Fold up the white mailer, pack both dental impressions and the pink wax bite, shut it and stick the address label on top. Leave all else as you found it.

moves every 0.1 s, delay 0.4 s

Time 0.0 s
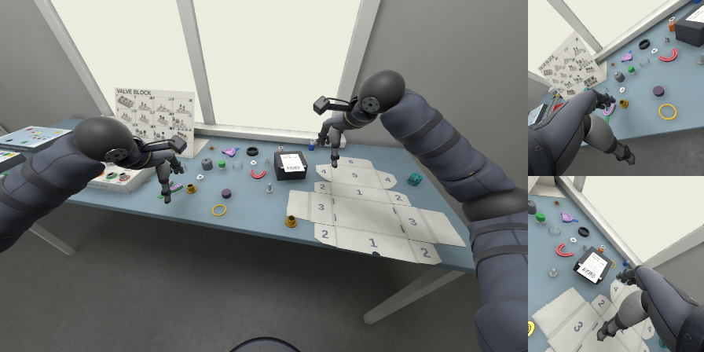C540 R548571365500600500488500599096t515488623i521606624m504606625r487607622l472604602e610564305 L437583341500600500512500401096t515512623i521394624m504394625r487393622l472396602e379568275

hold
R500497500 L500497500
R500490500e500491500 L500490500e500491500
R500482500e500481500 L500482500e500481500
R500476499e500477500 L500476499e500477500
R500474499e499477501 L500474499e500477501
R500476500e499478501 L500476500e501478501
R500482500e501480499 L500482500e500480499
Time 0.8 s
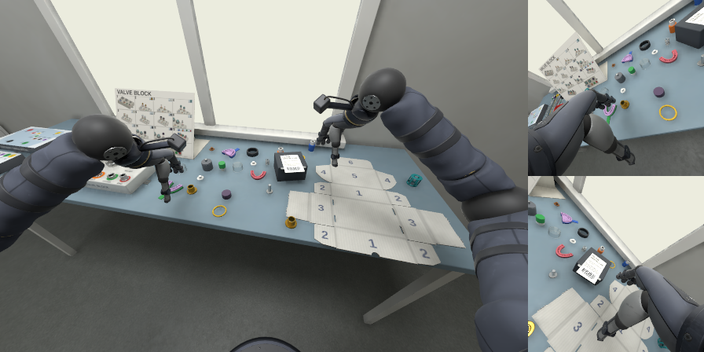C540 R548571365500600500488500599096t515488623i521606624m504606625r487607622l472604602e610565305 L437582341500600500512500401096t515512623i521394624m504394625r487393622l472396602e379569275

R500490500e502486498 L500490500e499486498
hold
hold
hold
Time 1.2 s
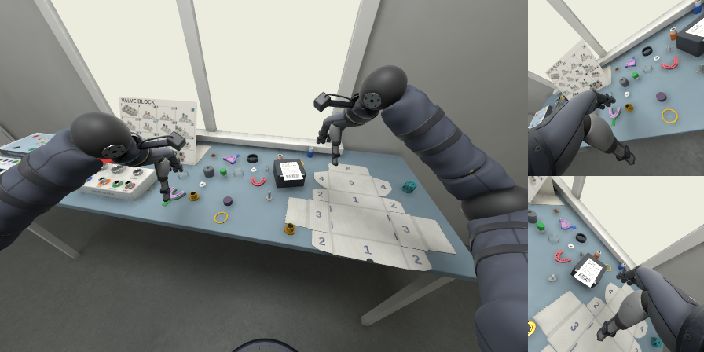C540 R548570365500600500488500599096t515488623i521606624m504606625r487607622l472604602e610564305 L437581341500600500512500401096t515512623i521394624m504394625r487393622l472396602e379569276

hold
hold
B500500502
B500500508
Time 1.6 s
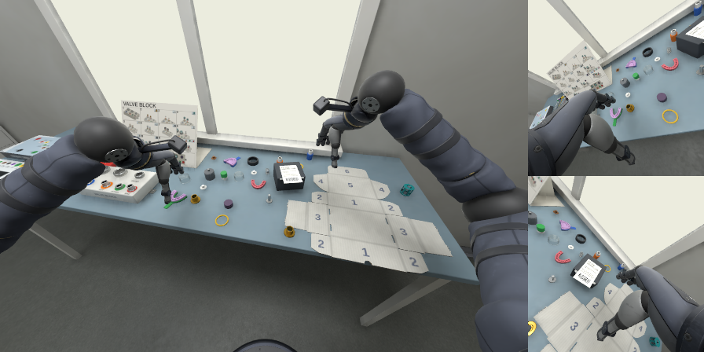C540 R548571365500600500488500599096t515488623i521606624m504606625r487607622l472604602e610564305 L437583341500600500512500401096t515512623i521394624m504394625r487393622l472396602e379568275

B500500516
B500500524
R498500500 B500500530
L499500499 B500500537
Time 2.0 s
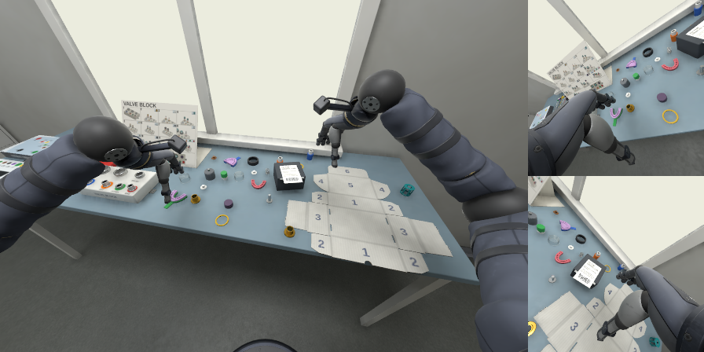C540 R548571365500600500488500599096t515488623i521606624m504606625r487607622l472604602e610564305 L437583341500600500512500401096t515512623i521394624m504394625r487393622l472396602e379568276

L499500499 B500500544
B500500551
B500500556
L499500500 B500500561
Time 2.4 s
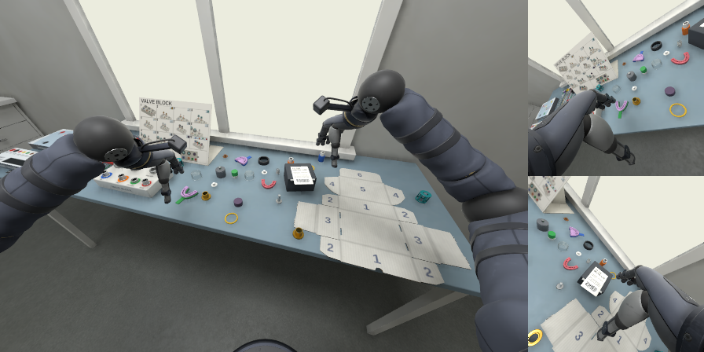C540 R547571365500600500488500599096t515488623i521606624m504606625r487607622l472604602e611564304 L437583341500600500512500401096t515512623i521394624m504394625r487393622l472396602e380568277

R499499500 B500500566
B500500571
L499500499 B500500575
R499500499 B500500579
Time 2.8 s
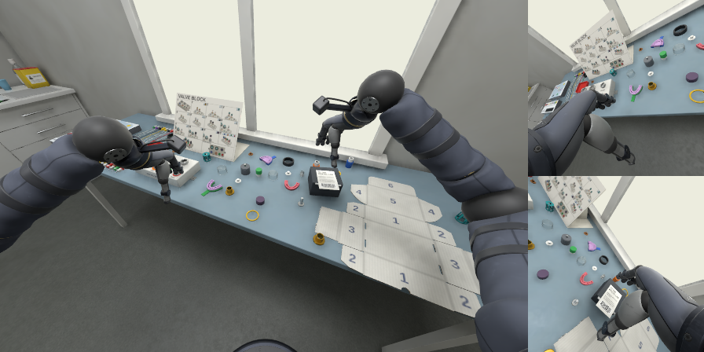C540 R547571365500600500488500599096t515488623i521606624m504606625r487607622l472604602e612564303 L437583341500600500512500401096t515512623i521394624m504394625r487393622l472396602e380568278

B500500581
B500500583
B500500585
R500500500 B500500587
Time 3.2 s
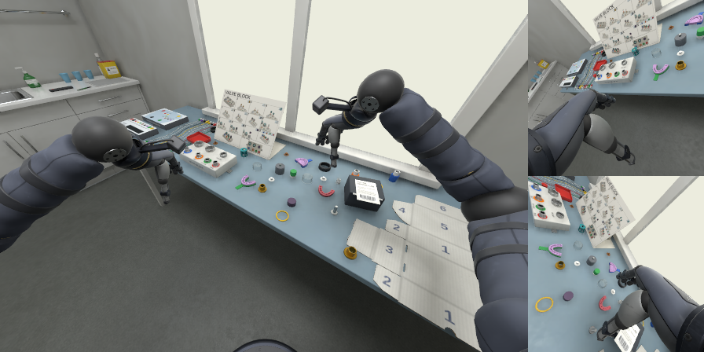C540 R547571365500600500488500599096t515488623i521606624m504606625r487607622l472604602e610564305 L437583341500600500512500401096t515512623i521394624m504394625r487393622l472396602e379568275

B500500587
B500500586
B500500585
B500500584
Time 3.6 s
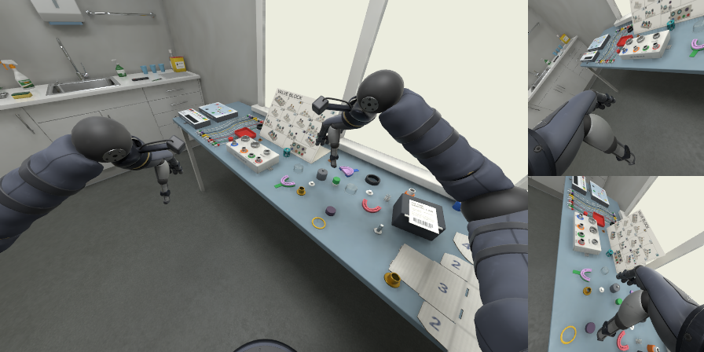C540 R547571365500600500488500599096t515488623i521606624m504606625r487607622l472604602e610564305 L437583341500600500512500401096t515512623i521394624m504394625r487393622l472396602e379568275

B500500581
B500500578
B500500574
B500500571
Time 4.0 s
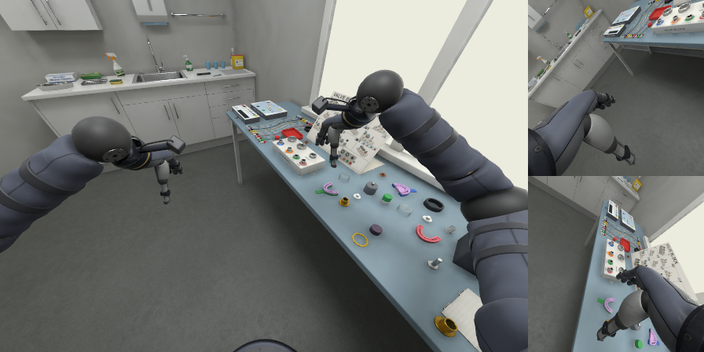C540 R547571365500600500488500599096t515488623i521606624m504606625r487607622l472604602e613564302 L437583341500600500512500401096t515512623i521394624m504394625r487393622l472396602e381568279

B500500566
B500500561
B500500555
L501499500 B500500549
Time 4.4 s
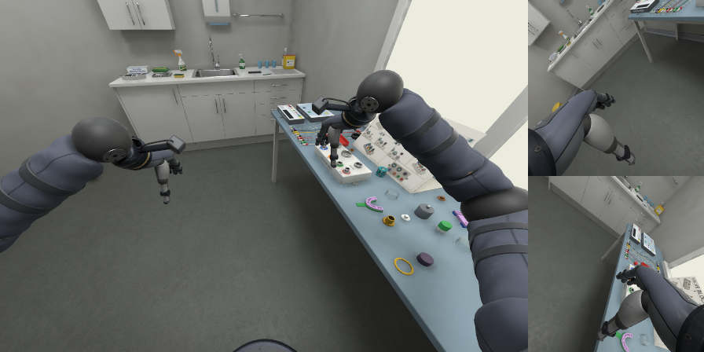C540 R547571365500600500488500599096t515488623i521606624m504606625r487607622l472604602e610564305 L437583341500600500512500401096t515512623i521394624m504394625r487393622l472396602e379568275

R501500499 B500500542
B500500535
L501500500 B500500529
R501499500 B500500522
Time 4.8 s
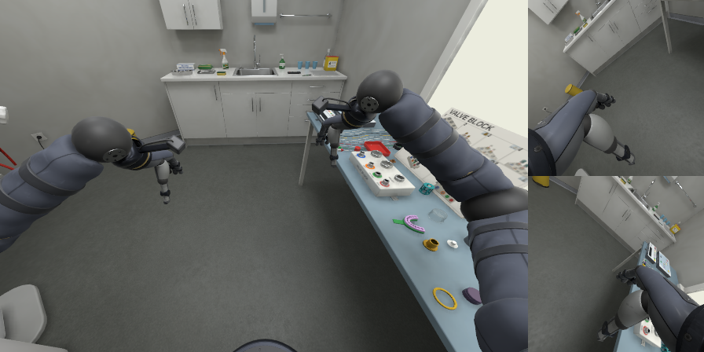C540 R547571365500600500488500599096t515488623i521606624m504606625r487607622l472604602e612564303 L437583341500600500512500401096t515512623i521394624m504394625r487393622l472396602e380568277

L501500500 B500500515
R502500500
B496500502
L501500500 B488500500
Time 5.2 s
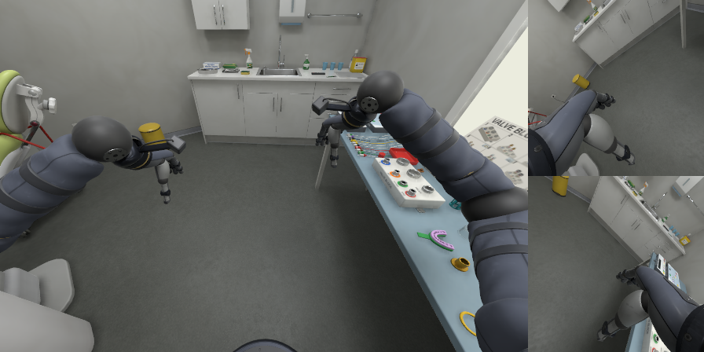C540 R547571365500600500488500599096t515488623i521606624m504606625r487607622l472604602e611564304 L437583341500600500512500401096t515512623i521394624m504394625r487393622l472396602e379568276

L501499499 B476500500
B464500500
R500497495 B454500500
B446500500
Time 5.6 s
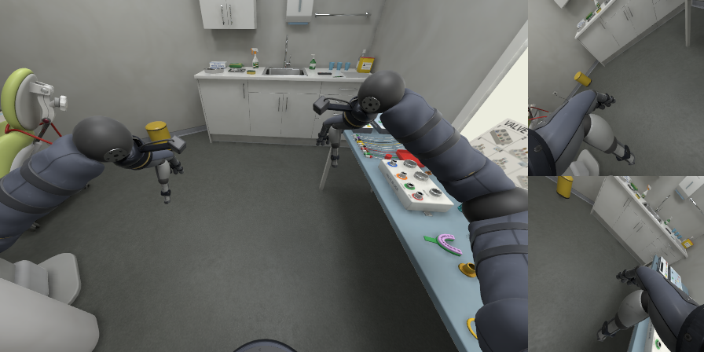C540 R548571365500600500488500599096t515488623i521606624m504606625r487607622l472604602e610564305 L437583341500600500512500401096t515512623i521394624m504394625r487393622l472396602e379568275

B440500500
B436500500
B433500500
B432500500
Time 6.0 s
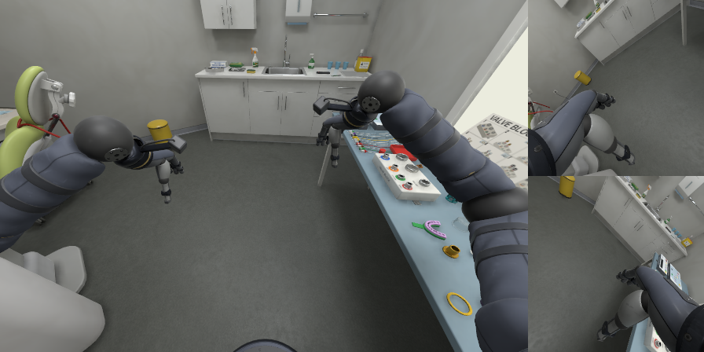C540 R548571365500600500488500599096t515488623i521606624m504606625r487607622l472604602e610564305 L437583341500600500512500401096t515512623i521394624m504394625r487393622l472396602e379568275

B434500501
B439500501
B445500501
B453500500
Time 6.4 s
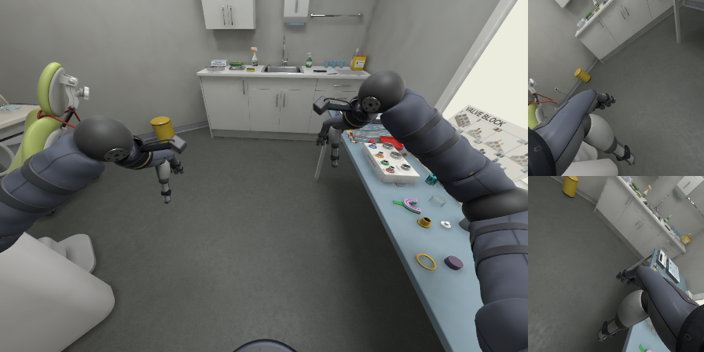C540 R548571365500600500488500599096t515488623i521606624m504606625r487607622l472604602e610564309 L437583341500600500512500401096t515512623i521394624m504394625r487393622l472396602e379568279

B462500500
B473500500
B484500500
B494500499
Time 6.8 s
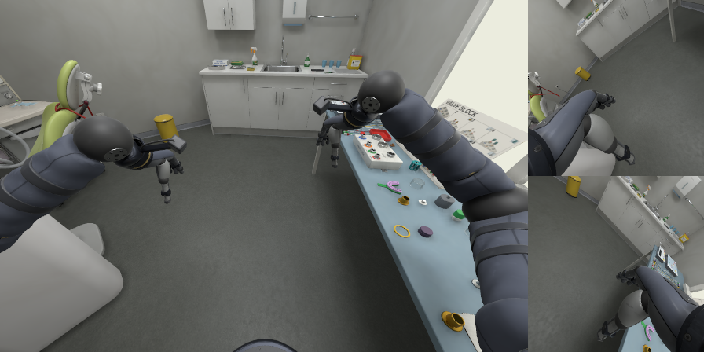C540 R548571365500600500488500599096t515488623i521606624m504606625r487607622l472604602e610564306 L437583341500600500512500401096t515512623i521394624m504394625r487393622l472396602e379568276

B500500496
B501500490
B500500483
B500500476
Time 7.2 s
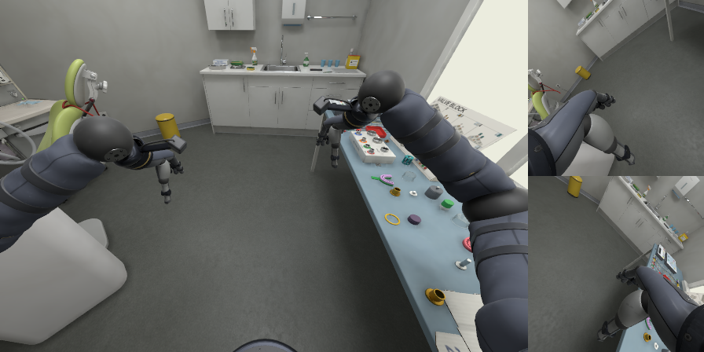C540 R548571365500600500488500599096t515488623i521606624m504606625r487607622l472604602e610564306 L437582341500600500512500401096t515512623i521394624m504394625r487393622l472396602e379568277

R502499498 L502499499 B500500470
B500500464
B500500459
B500500454
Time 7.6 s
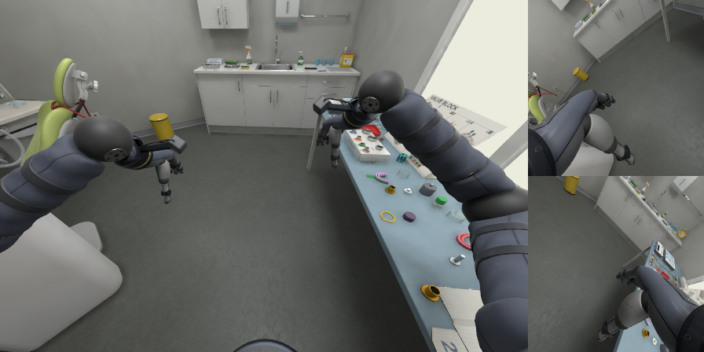C540 R548571365500600500488500599096t515488623i521606624m504606625r487607622l472604602e610564305 L437583341500600500512500401096t515512623i521394624m504394625r487393622l472396602e379568276

B500500449
B500500444
R501500500 B500500439
L501500500 B500500435
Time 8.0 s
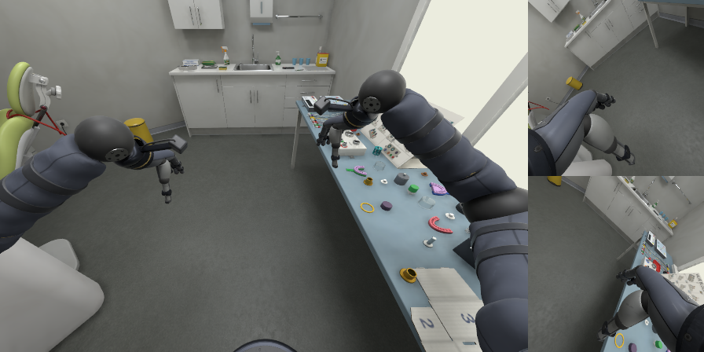C540 R548571365500600500488500599096t515488623i521606624m504606625r487607622l472604602e609564306 L438583341500600500512500401096t515512623i521394624m504394625r487393622l472396602e378568273

B500500431
B500500427
B500500423
R501500499 B500500421
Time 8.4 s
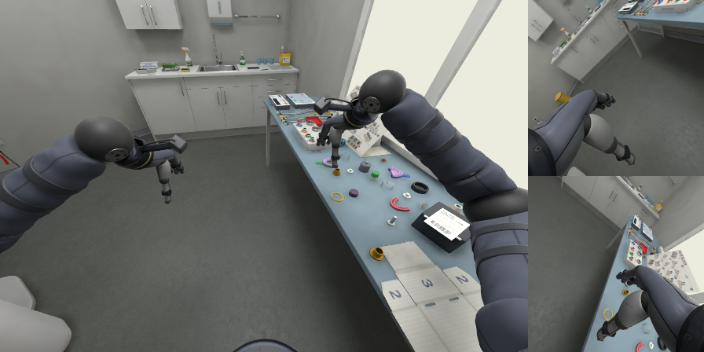C540 R548571365500600500488500599096t515488623i521606624m504606625r487607622l472604602e609564307 L438583341500600500512500401096t515512623i521394624m504394625r487393622l472396602e378568273

B500500418
L501499500 B500500416
B500500414
L500500500 B500500413
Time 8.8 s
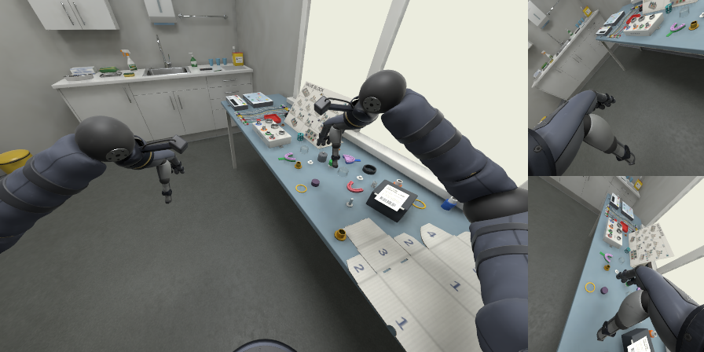C540 R548571365500600500488500599096t515488623i521606624m504606625r487607622l472604602e608564308 L438583341500600500512500401096t515512623i521394624m504394625r487393622l472396602e378568272

B500500412
B500500412
B500500412
B500500413
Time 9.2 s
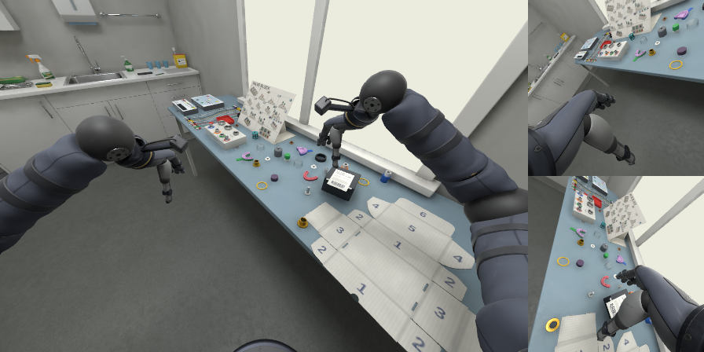C540 R548571365500600500488500599096t515488623i521606624m504606625r487607622l472604602e611564304 L438583342500600500512500401096t515512623i521394624m504394625r487393622l472396602e379568276

B500500414
B500500415
B500500417
B500500420
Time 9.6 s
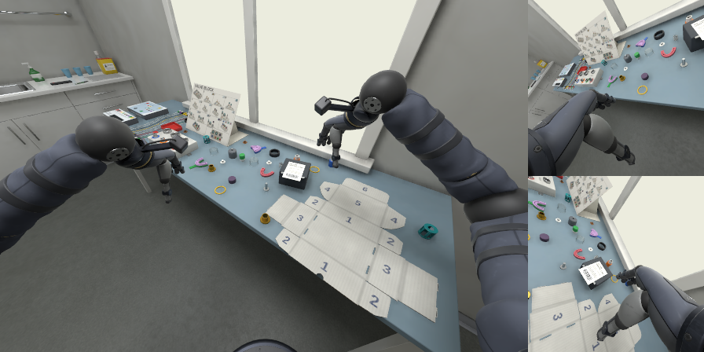C540 R548571365500600500488500599096t515488623i521606624m504606625r487607622l472604602e608564308 L438583342500600500512500401096t515512623i521394624m504394625r487393622l472396602e378568272

B500500423
B500500426
B500500429
B500500433
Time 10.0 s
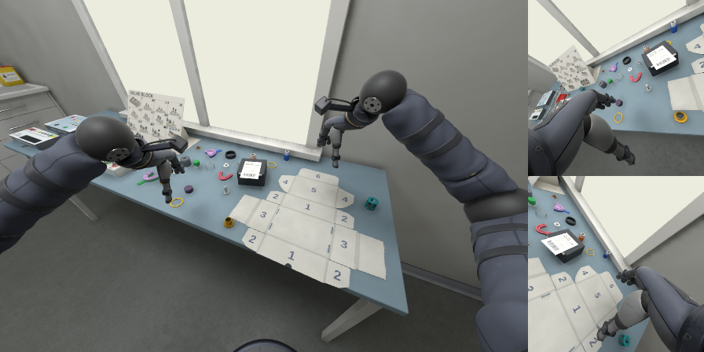C540 R548571365500600500488500599096t515488623i521606624m504606625r487607622l472604602e611564304 L438583342500600500512500401096t515512623i521394624m504394625r487393622l472396602e379568276

B500500437
R499499500 B500500442
B500500447
L499500499 B500500452
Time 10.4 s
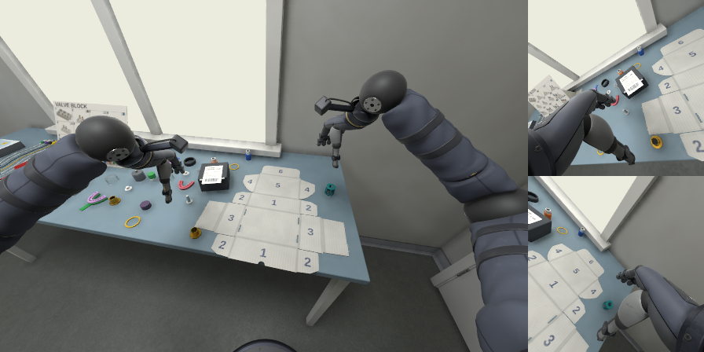C540 R548571365500600500488500599096t515488623i521606624m504606625r487607622l472604602e609564307 L438583342500600500512500401096t515512623i521394624m504394625r487393622l472396602e378568273

B500500458
B500500464
R499500500 B500500469
L499500500 B500500475
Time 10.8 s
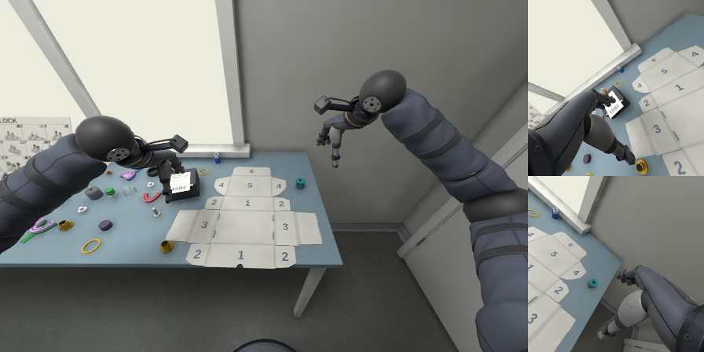C540 R548571365500600500488500599096t515488623i521606624m504606625r487607622l472604602e611564305 L438583341500600500512500401096t515512623i521394624m504394625r487393622l472396602e379568276

B500500481
B500500487
R498500500 L499500499
hold
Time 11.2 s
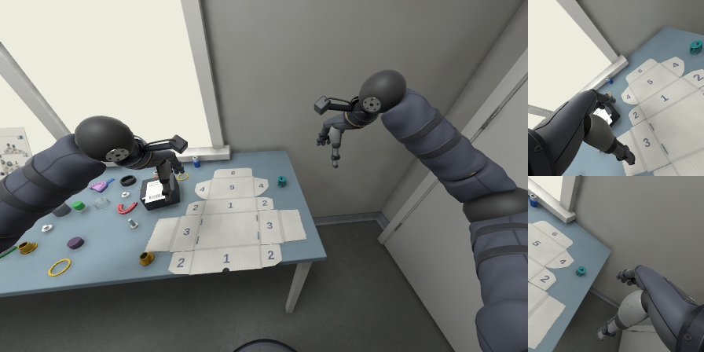C540 R548571365500600500488500599096t515488623i521606624m504606625r487607622l472604602e610564305 L438583341500600500512500401096t515512623i521394624m504394625r487393622l472396602e379568276

hold
R500499500
hold
hold
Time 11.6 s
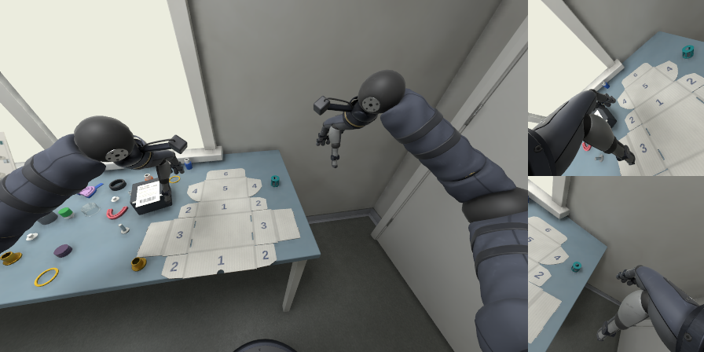C540 R548571365500600500488500599096t515488623i521606624m504606625r487607622l472604602e610564305 L437583341500600500512500401096t515512623i521394624m504394625r487393622l472396602e379568276

hold
hold
Li499500500m500508500r500502501
Li497500500m500530494r500525500l501510505
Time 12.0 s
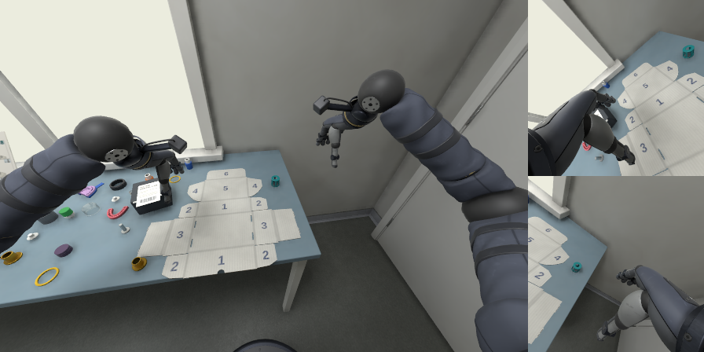C540 R548571365500600500488500599096t515488623i521606624m504606625r487607622l472604602e610564305 L437583341500600500512500401096t515512623i521394624m504394625r487393622l472396602e379568276

Li495500500m501553474r501555484l504540505
Li495500500m502551453r502559458l507562483
Lm502530457r502538446l506552457
Lm501509476r501512463l503524456
Lm501501492r501501485l500502475
Lm500500498r500500496l500499491
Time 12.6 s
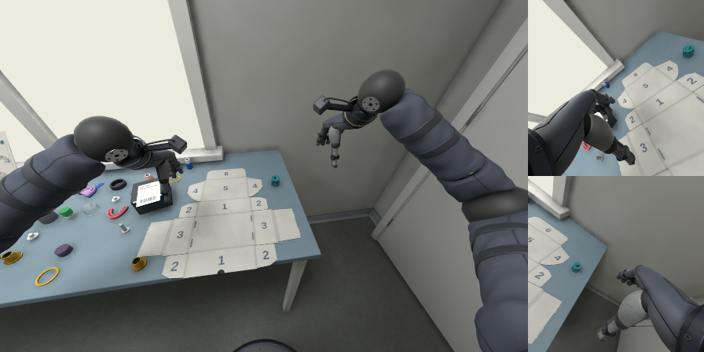C540 R548571365500600500488500599096t515488623i521606624m504606625r487607622l472604602e610564305 L437583341500600500512500401086t515512623i518395624m504427617r488422620l473411609e379568275

Ll500499497
Ll501500498
hold
Ri499500500m500491500r500498500
